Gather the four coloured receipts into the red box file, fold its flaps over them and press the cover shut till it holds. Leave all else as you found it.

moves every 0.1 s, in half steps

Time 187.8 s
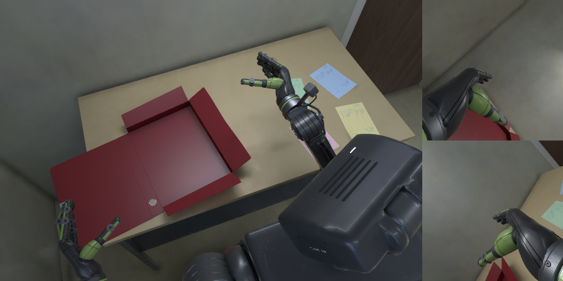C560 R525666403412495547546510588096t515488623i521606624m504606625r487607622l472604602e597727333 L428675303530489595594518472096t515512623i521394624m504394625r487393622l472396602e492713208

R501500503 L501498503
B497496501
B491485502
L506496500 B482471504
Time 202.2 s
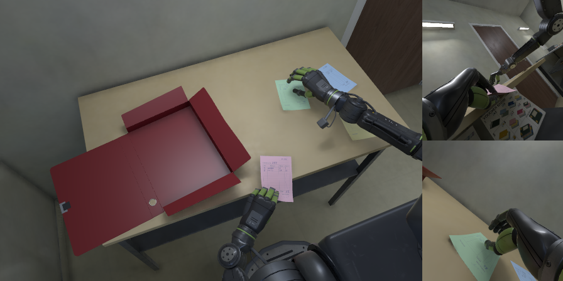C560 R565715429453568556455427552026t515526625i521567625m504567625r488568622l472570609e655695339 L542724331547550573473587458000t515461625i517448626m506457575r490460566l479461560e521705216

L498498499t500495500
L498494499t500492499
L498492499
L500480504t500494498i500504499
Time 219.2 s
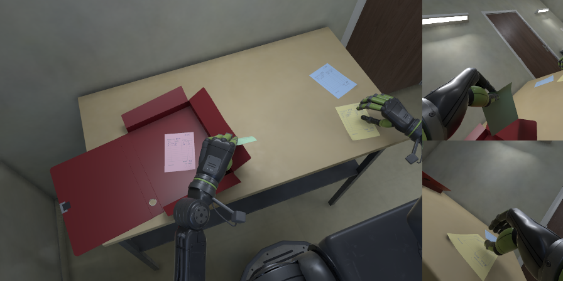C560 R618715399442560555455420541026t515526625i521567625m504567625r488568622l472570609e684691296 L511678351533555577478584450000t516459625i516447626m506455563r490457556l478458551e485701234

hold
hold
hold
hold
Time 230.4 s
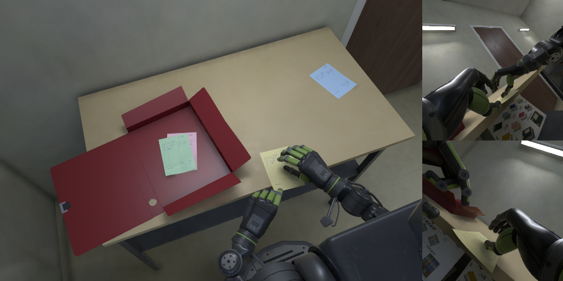C560 R548718354439558554457418538027t515526625i521567625m504567625r488568622l472570609e649709273 L541717325546550573473586458019t515477624i515429625m507457574r490460566l479461560e523701211

R446502468t501497500 L508560484e498496495
R467498481500498500500 L502546494e487502501
R484486492t500497500 L500522500e487502501
R499472504 L501506503e494500500
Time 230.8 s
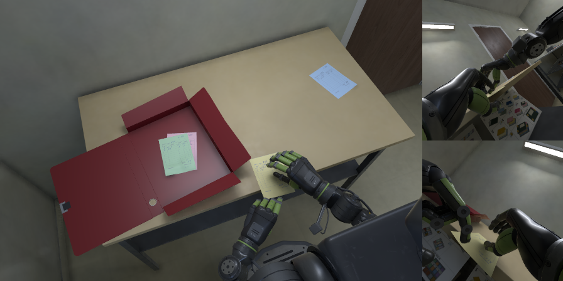C560 R541716350439558554456418537029t516523625i521567625m504567625r488568622l472570609e643710271 L542724323547550573473587458019t515477624i515429625m507457574r490460566l479461560e523701210

R509462516t499501500
R521462534t499503500
R541478565498500499500
R559492592497500497500e572486607
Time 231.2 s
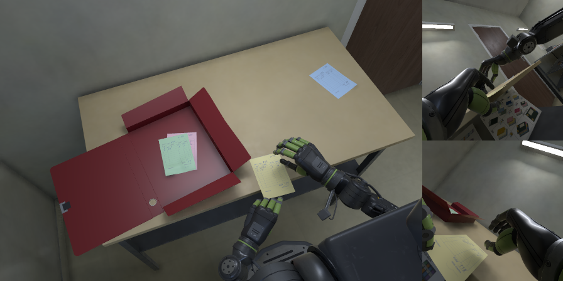C560 R548711360439559553456419538027t515526625i521567625m504567625r488568622l472570609e652710285 L542724323547550573473586458019t515477624i515429625m507457574r490460566l479461560e522701210

R567498603497500497500e572474607
R570500607497500497500
R570498607497500497500
R569498604497502497500
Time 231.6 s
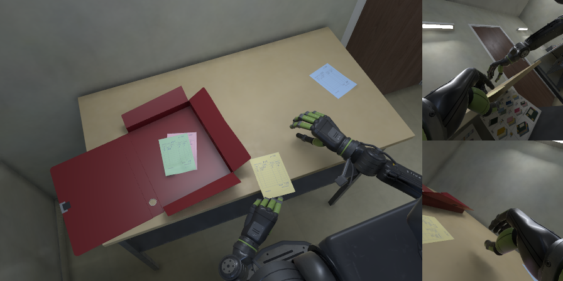C560 R563710383440561552453421540027t515526625i521567625m504567625r488568622l472570609e666703306 L542724324547551573473586457019t515477624i515429625m507457574r490460566l479461560e522701210

R568498606497502497500
R568500606497502497500
R570498607498502495500
R569500604498500495500
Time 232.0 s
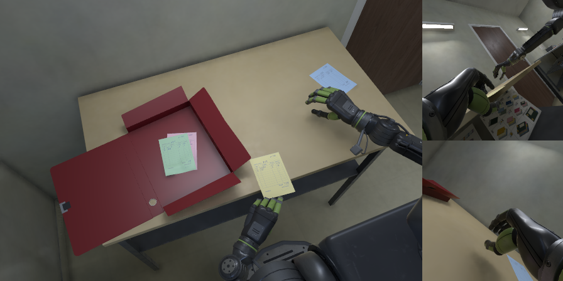C560 R578710405442564551452423542026t515526625i521567625m504567625r488568622l472570609e674694320 L542724324547551573473586457019t515477624i515429625m507457574r490460566l479461560e522701210

R567500603497500497500
R569498604495502496500
R567498603
R566498601497502497500
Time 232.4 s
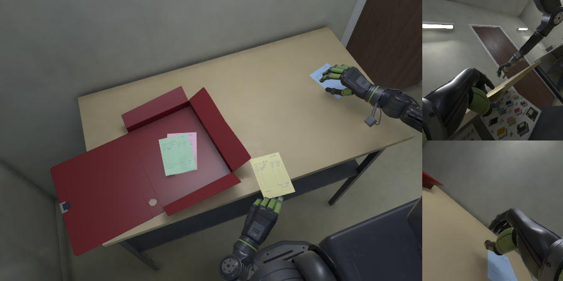C560 R593710428444566550450425544026t515526625i521567625m504567625r488568622l472570609e676684333 L542724324547551573473586457019t515477624i515429625m507457574r490460566l479461560e522701210

R564502596498500495500
R555506584498500495500
R534522552
R515530523
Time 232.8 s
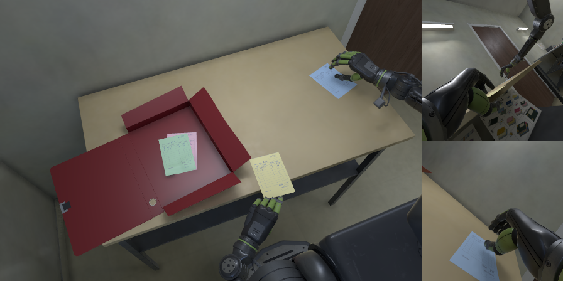C560 R603714443445568548449427545026t515526625i521567625m504567625r488568622l472570609e671679343 L542725324547551573473586457019t515477624i515429625m507457574r490460566l479461560e522701210

R502518505
hold
hold
R499500497
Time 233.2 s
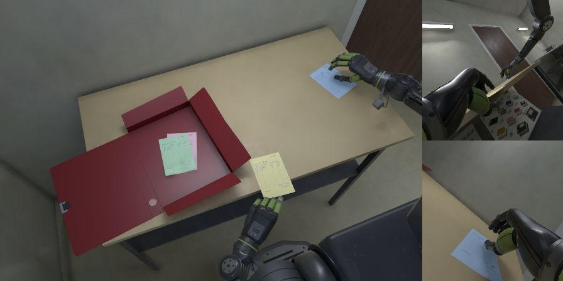C560 R604715443445568549449427545026t515526625i521567625m504567625r488568622l472570609e670681343 L542725324547551573473586457019t515477624i515429625m507457574r490460566l479461560e522701210

hold
hold
L496500499
R499496497
hold
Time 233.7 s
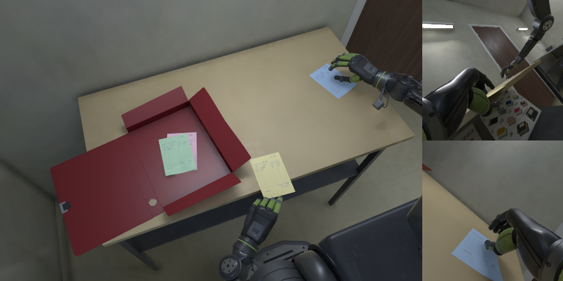C560 R604715443446568549449427545026t515526625i521567625m504567625r488568622l472570609e670681343 L542725324547551572473586457019t515477624i515429625m507457574r490460566l479461560e522701210

hold
hold
L498500512
L495500528t500496500i500504500
